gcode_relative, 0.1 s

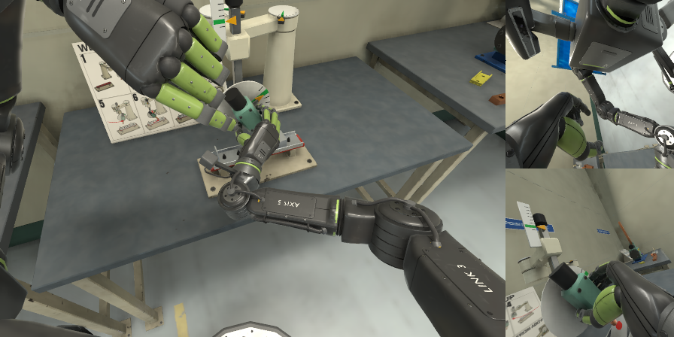R 581 106 192, 90 40 -17, 43 -72 55, 49, tips 16 14 124, 21 78 126, 4 78 125, -12 77 122, -27 73 109. L 310 99 421, 39 -48 -79, 71 70 -7, 35, tips 15 -12 124, 15 -81 125, 6 -43 74, -10 -40 66, -22 -39 60. Base. Head 10 50. Camera 98 15 584, 63 11 -77, 17 -98 0

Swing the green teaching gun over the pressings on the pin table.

T1 G91 G1 X0.0 Y0.0 Z0.0 A0.0 B0.0 C0.0 S67.0
T1 M100 (thumb) -0.2 1.0 0.0
T1 M100 (middle) 0.0 -1.0 0.0
T1 M100 (little) 0.8 -1.0 0.3
T2 G91 G1 X0.0 Y0.0 Z0.0 A0.0 B0.0 C0.0 S35.2
